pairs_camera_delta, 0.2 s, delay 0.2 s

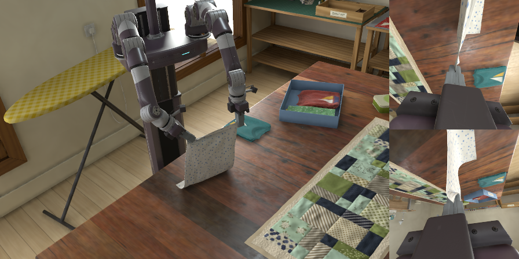R -14 36 1613, 69 44 57, -40 -42 81, 4. L 199 -28 1687, 14 80 58, -40 -49 77, 2. Base. Camera 1214, -9 -82 -56

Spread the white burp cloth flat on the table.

R: position x=+6 y=+14 z=-4 rotation rx=-0.4 ry=-0.3 rz=+0.7 grip=-4 | L: position x=+7 y=+13 z=-3 rotation rx=-0.2 ry=+0.2 rz=-0.2 grip=+1 | base forward=+0 left=+0 turn_left=+0.0
